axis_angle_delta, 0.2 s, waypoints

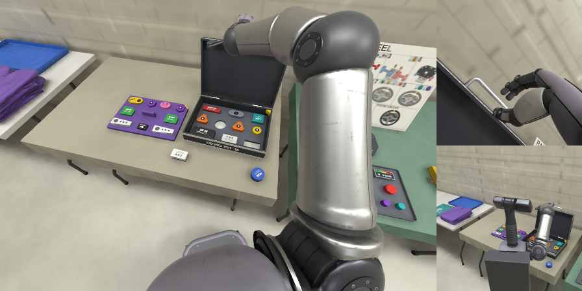R 732 -263 369, 56 -31 -77, 66 -38 64, 23, tips 12 21 105, 20 56 106, 6 57 105, -8 34 55. Base. Head -14 57. Camera 118 -18 662, 52 -13 -84, -25 -97 0

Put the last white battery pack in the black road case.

position: -5.0 2.5 -4.1; rotation: 0.47 0.88 0.00 15.0; gripper: 2.3; thumb: 0.0 0.0 0.0; index: -0.1 0.0 0.0; middle: 0.0 -0.1 0.0; ring: 0.0 0.0 0.0
base: 0.0 0.0 0.0
